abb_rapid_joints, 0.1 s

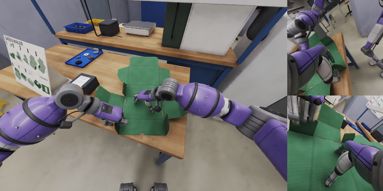R joints 80 36 -72 108 52 -56 12, 477 0 15, 2 2 -100, 56 83 2, 96, tips 15 -11 123, 21 102 126, 5 106 124, -12 105 122. L joints 51 53 -34 127 81 -75 -38, 351 122 51, 0 -1 -100, -1 100 -1, 14, tips 17 -26 107, 17 -67 108, 6 -43 74, -10 -40 66. Torso joints 401. Base. Head 0 50. Camera 172 0 476, 64 0 -77, 0 -100 0
T_ROB_R: MoveAbsJ [80.4,35.7,-71.6,107.7,51.9,-56.0,11.8], vmax, fine, tool0;
T_ROB_R: g_MoveTo 96.0;
T_ROB_R: Set_thumb [14.7,-11.2,123.2];
T_ROB_R: Set_index [21.2,101.9,125.5];
T_ROB_R: Set_middle [4.5,105.8,124.2];
T_ROB_R: Set_ring [-12.4,104.9,121.8];
T_ROB_L: MoveAbsJ [50.6,53.0,-33.8,127.4,81.4,-75.2,-38.3], vmax, fine, tool0;
T_ROB_L: g_MoveTo 14.1;
T_ROB_L: Set_thumb [17.1,-26.4,106.6];
T_ROB_L: Set_index [17.5,-67.5,108.1];
T_ROB_L: Set_middle [6.0,-43.4,73.9];
T_ROB_L: Set_ring [-9.9,-40.3,66.0];
Set_torso [400.6];
Set_base [0.0,0.0,0.0];
Set_head [0.0,50.0];

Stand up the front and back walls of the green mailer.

T_ROB_R: MoveAbsJ [80.2,35.4,-72.1,106.6,52.3,-56.1,11.2], vmax, fine, tool0;
T_ROB_R: Set_thumb [14.8,-8.6,124.3];
T_ROB_R: Set_index [21.2,103.4,125.7];
T_ROB_R: Set_middle [4.5,103.9,125.3];
T_ROB_R: Set_ring [-12.5,105.3,121.9];
T_ROB_L: MoveAbsJ [50.4,52.8,-34.0,126.9,81.1,-75.1,-38.8], vmax, fine, tool0;
T_ROB_L: g_MoveTo 6.7;
T_ROB_L: Set_thumb [17.0,-31.2,106.6];
T_ROB_L: Set_index [17.5,-62.6,108.1];
T_ROB_L: Set_middle [6.5,-43.6,73.8];
T_ROB_L: Set_ring [-10.5,-40.7,65.6];
Set_base [0.1,0.0,0.0];
